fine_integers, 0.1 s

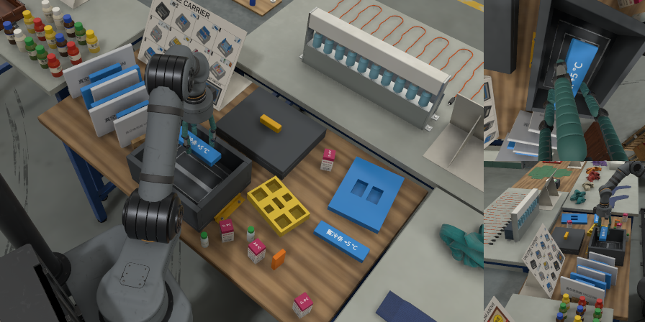R 452 414 163, 0 0 -100, -26 -97 0, 65. Base. Camera 20 -419 1345, 34 48 -81, 83 -56 2
45233,41370,16333,31118,-4119,-28,6547,0,0,0

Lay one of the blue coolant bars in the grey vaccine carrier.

45225,41280,15961,31121,-4128,-43,5796,-2,13,1
